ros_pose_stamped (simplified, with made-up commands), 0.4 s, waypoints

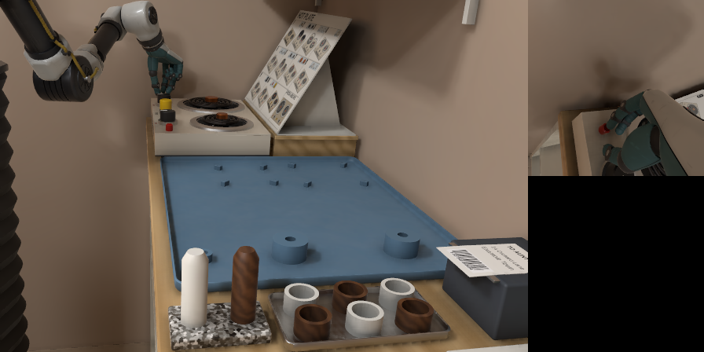R 601 -295 97, 1 0 -100, 94 -34 1, 20, tips 15 29 124, 24 64 126, 6 65 125, -10 40 66, -21 40 59. Base. Camera -862 -757 369, 94 10 -32, 13 -99 6
pose: {position: {x: 0.6014, y: -0.2951, z: 0.0966}, orientation: {x: 0.820, y: 0.573, z: 0.003, w: 0.002}}
gripper: {position: 0.0200}
thumb: {thumb_x: 0.0146, thumb_y: 0.0295, thumb_z: 0.1245}
index: {index_x: 0.0239, index_y: 0.0642, index_z: 0.1255}
middle: {middle_x: 0.0061, middle_y: 0.0647, middle_z: 0.1253}
ring: {ring_x: -0.0099, ring_y: 0.0399, ring_z: 0.0661}
little: {little_x: -0.0212, little_y: 0.0396, little_z: 0.0593}
base: {forward: 0.0000, left: 0.0000, turn_left: 0.000}

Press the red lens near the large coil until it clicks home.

pose: {position: {x: 0.6008, y: -0.2951, z: 0.0895}, orientation: {x: 0.820, y: 0.573, z: 0.003, w: 0.002}}
gripper: {position: 0.0197}
thumb: {thumb_x: 0.0147, thumb_y: 0.0293, thumb_z: 0.1245}
index: {index_x: 0.0238, index_y: 0.0643, index_z: 0.1255}
middle: {middle_x: 0.0060, middle_y: 0.0643, middle_z: 0.1254}
ring: {ring_x: -0.0100, ring_y: 0.0400, ring_z: 0.0657}
little: {little_x: -0.0213, little_y: 0.0388, little_z: 0.0599}
base: {forward: -0.0001, left: -0.0001, turn_left: 0.000}
